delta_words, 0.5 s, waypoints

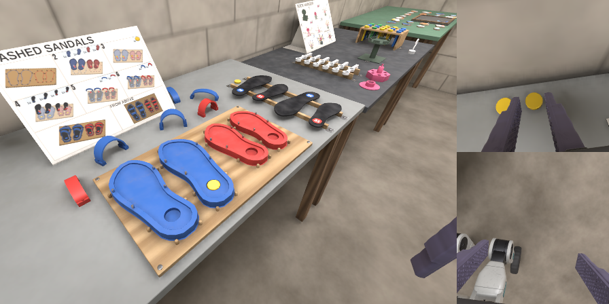R 332 315 104, 0 100 0, 96 0 -26, 128. L -724 371 499, -47 74 48, 71 0 70, 35. Base. Camera 435, 0 66 75, 100 0 0

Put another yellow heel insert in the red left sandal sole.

R right 0 tipaway 0 L left 21 down 44 away 21 tipaway 0 open 9 B500500500
